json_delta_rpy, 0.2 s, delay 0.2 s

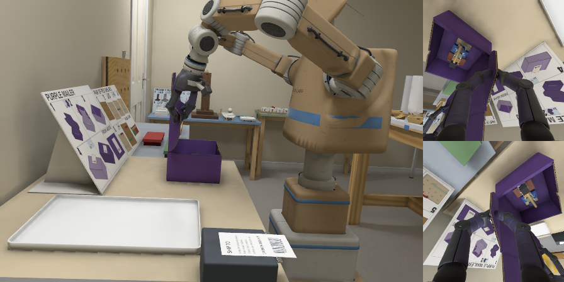R 492 -155 203, 25 28 -93, -75 66 0, 0, tips 0 -6 146, 0 7 146. L 491 162 204, 26 -28 -93, 74 68 0, 0, tips 0 7 145, 0 -7 146. Base. Camera 446 1195 346, -5 -98 -19, -100 4 6

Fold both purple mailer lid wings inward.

{"right": {"position": {"x": -6.3, "y": 5.7, "z": 0.5}, "rotation": {"roll": -0.1, "pitch": -0.1, "yaw": -8.0}}, "left": {"position": {"x": -7.4, "y": -6.6, "z": 0.6}, "rotation": {"roll": 0.1, "pitch": -0.1, "yaw": 7.4}}}
